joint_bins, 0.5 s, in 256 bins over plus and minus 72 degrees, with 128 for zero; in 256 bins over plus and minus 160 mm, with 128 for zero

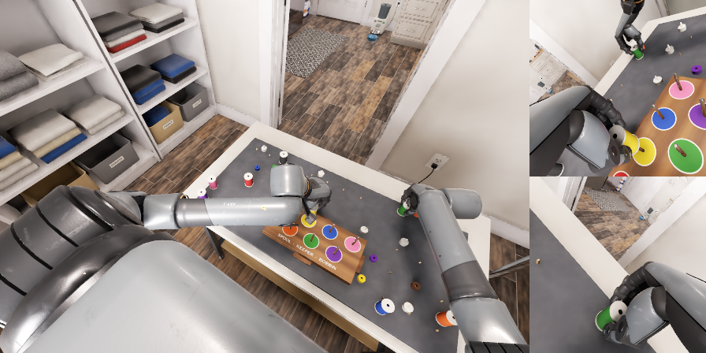R joints 35 16 -29 58 24 -47 11, 701 -150 52, -1 0 -100, 96 28 -1, 26, tips 17 24 124, 25 67 125, 6 66 125, -13 40 67. L joints 9 44 -46 122 14 -62 39, 475 107 126, 0 0 -100, -92 39 0, 24, tips 17 -25 124, 25 -66 125, 6 -66 124, -13 -42 57. Torso joints 777. Camera 112 41 724, 50 34 -80, 55 -83 0

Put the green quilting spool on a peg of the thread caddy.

128 128 128 128 128 128 128 25 129 138 127 128 123 127 128 128 127 128 128 124 126 125 125 119 123 136 128 25 128 128 128 128 128 128 128 128 128 128 128 128 128
